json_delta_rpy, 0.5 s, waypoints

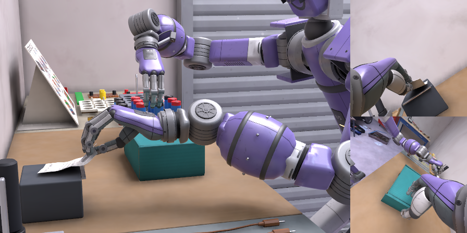R 513 -134 957, 3 -4 -100, 3 100 -4, 45, tips 15 18 125, 21 77 126, 4 79 125, -13 79 122. L 706 225 934, 76 -6 -64, -64 5 -77, 0, tips 15 -42 123, 21 -52 126, 4 -56 125, -12 -51 121. Base. Camera 767 1182 1197, -22 -95 -21, -97 23 -1

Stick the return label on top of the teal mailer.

{"right": {"position": {"x": -0.9, "y": -0.2, "z": 0.7}, "rotation": {"roll": 0.1, "pitch": 0.1, "yaw": 0.1}, "grip": 0.42, "thumb": {"thumb_x": 0.0, "thumb_y": 0.9, "thumb_z": 0.0}, "index": {"index_x": 0.0, "index_y": -2.3, "index_z": 0.0}, "middle": {"middle_x": 0.0, "middle_y": -4.0, "middle_z": -0.5}, "ring": {"ring_x": 0.0, "ring_y": -3.9, "ring_z": 0.0}}, "left": {"position": {"x": -25.0, "y": -27.6, "z": 58.8}, "rotation": {"roll": 0.4, "pitch": 0.8, "yaw": -20.2}, "thumb": {"thumb_x": 1.9, "thumb_y": -14.8, "thumb_z": -5.5}, "index": {"index_x": -1.4, "index_y": 12.6, "index_z": -4.8}, "middle": {"middle_x": 0.0, "middle_y": 5.0, "middle_z": -1.9}, "ring": {"ring_x": 0.2, "ring_y": 0.5, "ring_z": 0.1}}}
